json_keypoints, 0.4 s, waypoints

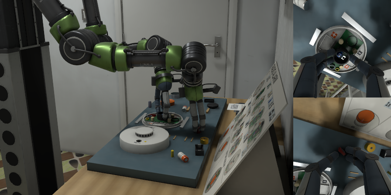R 623 -73 50, 14 -7 -99, 37 -92 12, 17, tips 0 -18 146, 12 17 146, -12 16 147. L 489 -5 61, -1 -2 -100, 49 -87 1, 34, tips 0 25 145, 12 -25 146, -12 -26 147. Base. Camera 798 -1022 431, -33 90 -28, 94 33 -3
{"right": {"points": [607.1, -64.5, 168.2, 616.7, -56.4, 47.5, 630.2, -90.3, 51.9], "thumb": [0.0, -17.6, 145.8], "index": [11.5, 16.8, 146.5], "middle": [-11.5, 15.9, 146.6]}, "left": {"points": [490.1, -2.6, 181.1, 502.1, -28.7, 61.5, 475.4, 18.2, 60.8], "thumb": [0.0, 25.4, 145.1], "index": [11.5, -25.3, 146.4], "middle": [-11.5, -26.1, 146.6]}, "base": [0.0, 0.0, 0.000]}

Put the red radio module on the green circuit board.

{"right": {"points": [606.9, -64.8, 167.3, 618.6, -61.8, 47.2, 628.0, -85.7, 50.3], "thumb": [0.0, -11.2, 145.8], "index": [11.5, 12.3, 146.5], "middle": [-11.5, 11.4, 146.6]}, "left": {"points": [489.9, -3.1, 180.0, 498.3, -22.7, 60.3, 478.9, 11.5, 59.8], "thumb": [0.0, 19.4, 143.8], "index": [11.5, -21.4, 145.8], "middle": [-11.5, -20.9, 145.6]}, "base": [0.2, 0.0, 0.000]}
